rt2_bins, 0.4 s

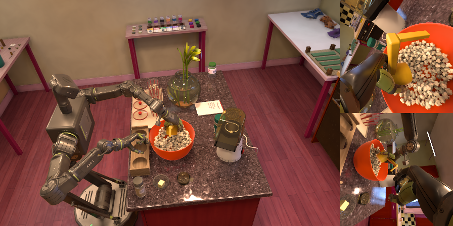R 472 -236 1198, 71 -7 -70, 34 91 25, 42, tips 15 19 124, 24 75 125, 6 76 125, -10 40 66, -21 39 59. L 621 7 1076, -13 19 -97, -99 6 14, 68, tips 16 -7 125, 21 -89 126, 4 -90 126, -13 -91 121, -28 -85 109. Base. Camera 671 -1178 2267, -3 75 -66, 100 -2 -7

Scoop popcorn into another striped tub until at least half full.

0 128 128 128 128 128 128 143 128 128 128 128 128 128 128 128 128 128 128 128 128 128 128 128 123 138 117 122 128 115 128 128 128 128 128 128 128 128 128 128 128 128 128 128 128 128 128 128
